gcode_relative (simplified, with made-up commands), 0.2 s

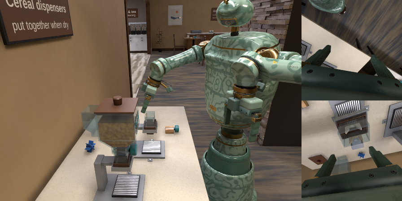R 538 -18 988, 34 -14 -93, 38 93 0, 91. L 324 391 1038, 0 0 -100, 0 100 0, 110. Base. Camera 767 857 1375, -27 -89 -37, -96 30 -3

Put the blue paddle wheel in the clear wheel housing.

T1 G91 G1 X23.8 Y-42.1 Z2.0 A-1.3 B-2.1 C-2.9 S58.3
